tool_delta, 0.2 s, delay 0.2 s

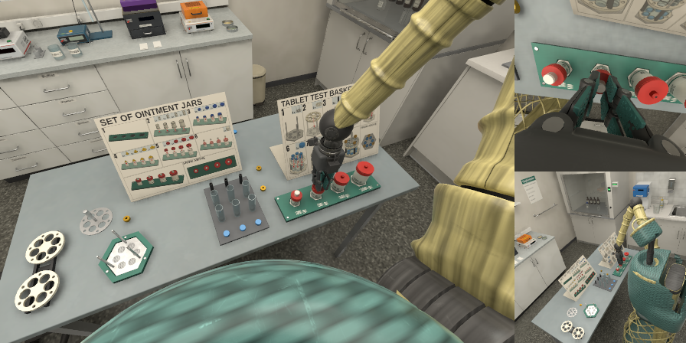R 213 630 458, 2 100 -8, 98 0 21, 14. Base. Head -20 51. Camera 1601, 0 78 62, 100 0 0

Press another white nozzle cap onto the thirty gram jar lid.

R500500508500500500486 B500500500
